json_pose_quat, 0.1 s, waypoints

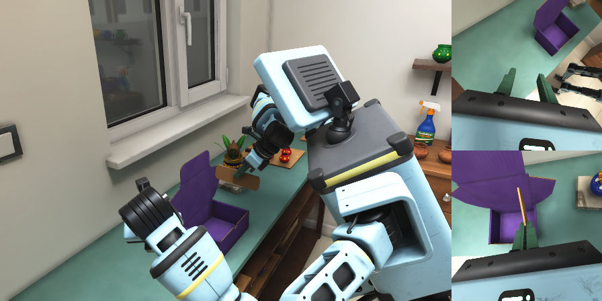R 435 -80 222, 62 -12 -77, -19 -98 0, 2. L 550 340 262, 19 -62 -76, -96 -29 0, 44. Base. Camera 282 919 752, 18 -90 -40, -98 -19 0
{"right": {"position": [0.435, -0.080, 0.222], "rotation": [0.031, 0.937, -0.090, 0.336], "gripper": 0.002}, "left": {"position": [0.550, 0.340, 0.262], "rotation": [0.203, 0.755, -0.559, 0.278], "gripper": 0.044}, "base": [0.000, 0.000, 0.000]}

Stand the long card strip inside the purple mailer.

{"right": {"position": [0.463, -0.039, 0.177], "rotation": [-0.006, 0.933, 0.019, 0.359], "gripper": 0.000}, "left": {"position": [0.550, 0.340, 0.263], "rotation": [0.204, 0.754, -0.558, 0.281]}, "base": [-0.001, 0.000, 0.000]}
